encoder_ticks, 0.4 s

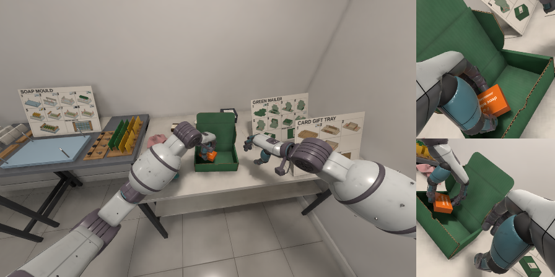R joints 54 60 -40 128 40 -48 29, 649 -169 947, 29 17 -94, 80 49 34, 50, tips 21 22 153, 30 93 154, 6 93 154. L joints 55 24 -35 112 27 -81 20, 712 38 875, 6 -3 -100, -91 41 -7, 49, tips 21 -22 153, 29 -91 155, 6 -92 155. Torso joints 465. Base. Head 4 42. Camera 206 6 1432, 74 5 -67, 7 -100 0
2660,2727,1588,3502,2502,1500,2382,50,21,22,153,30,93,154,6,93,154,2669,2319,1650,3319,2351,1128,2274,49,21,-22,153,29,-91,155,6,-92,155,465,0,0,2048,2093,2525

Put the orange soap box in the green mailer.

2660,2727,1588,3502,2503,1501,2381,50,21,22,153,30,93,155,6,94,155,2648,2314,1641,3274,2338,1179,2259,34,22,-42,150,29,-79,153,6,-84,153,465,0,0,2048,2093,2525
